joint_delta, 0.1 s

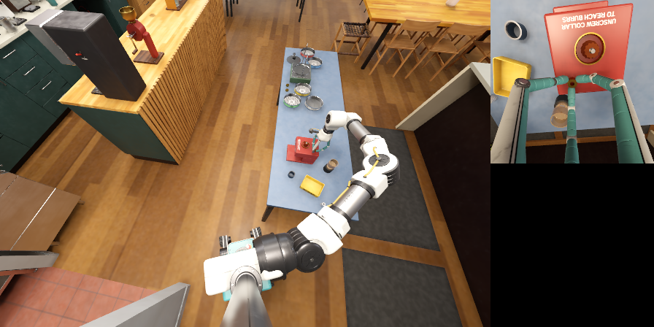R joints -55 118 24 61 -58 68 -137, 543 -595 143, 0 0 -100, 53 -85 0, 16, tips 0 -15 198, 12 7 199, -13 6 200. Torso joints 380. Base. Camera 59 -26 1086, 46 -9 -89, -21 -98 -1

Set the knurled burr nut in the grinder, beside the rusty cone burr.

R503500500500499503498503t500498500i501501500m499502499 B500500500
